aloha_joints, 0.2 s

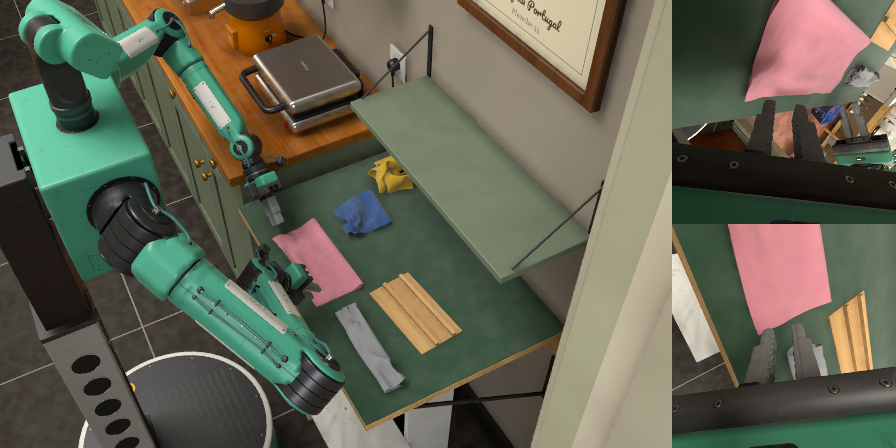R joints 44 50 -100 127 -7 -70 12, 422 -162 60, 65 13 -75, 76 -6 65, 17. L joints 73 47 -121 109 -72 12 -132, 442 96 66, 3 -73 -68, 26 -65 71, 18. Torso joints 765. Base. Camera 25 -1251 1504, 28 63 -72, 89 -45 -5
[1.270, 0.820, -2.113, 1.900, -1.263, 0.218, -2.306, 0.16, 0.764, 0.867, -1.752, 2.219, -0.117, -1.229, 0.208, 0.15, 0.765, 0.000, 0.000, 0.000]

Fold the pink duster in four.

[1.271, 0.825, -2.126, 1.920, -1.246, 0.124, -2.220, 0.16, 0.769, 0.852, -1.740, 2.223, -0.072, -1.271, 0.258, 0.15, 0.764, 0.000, 0.000, 0.000]
